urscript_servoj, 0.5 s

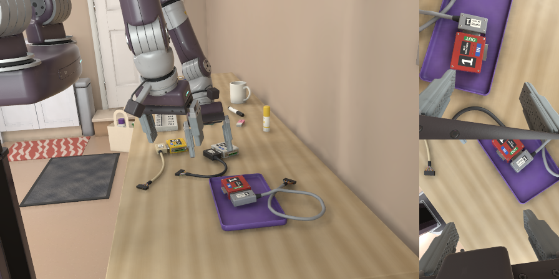R joints 22 30 22 118 -109 -21 23, 379 -234 221, 15 31 -94, 91 -42 1, 94. L joints -18 55 35 70 -104 -25 -140, 474 -41 106, 8 -46 -88, -100 -8 -4, 91. Torso joints 865. Camera 367 -1003 491, 10 93 -34, 99 -12 -4
servoj([0.3793, 0.5312, 0.3924, 2.0614, -1.9012, -0.3720, 0.4052]) # right
rq_move(0) # right
servoj([-0.3107, 0.9521, 0.6130, 1.2240, -1.8122, -0.4410, -2.4406]) # left
rq_move(9) # left
set_torso([0.865])

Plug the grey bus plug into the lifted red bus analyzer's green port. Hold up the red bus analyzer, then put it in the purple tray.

servoj([0.3778, 0.5320, 0.3917, 2.0603, -1.9010, -0.3710, 0.4065]) # right
rq_move(1) # right
servoj([-0.2896, 0.7416, 0.7611, 1.3550, -1.7100, -0.4386, -2.5799]) # left
rq_move(1) # left
